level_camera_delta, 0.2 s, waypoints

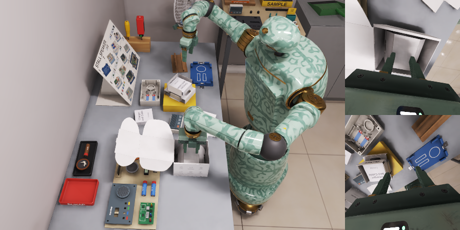R 84 912 1223, -1 100 0, 45 1 89, 68. L 86 1015 703, 0 100 0, 100 0 -6, 39. Base. Camera 1126, 0 75 66, 100 -1 0

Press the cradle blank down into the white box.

R500500500 L498528500500498500500 B500500500
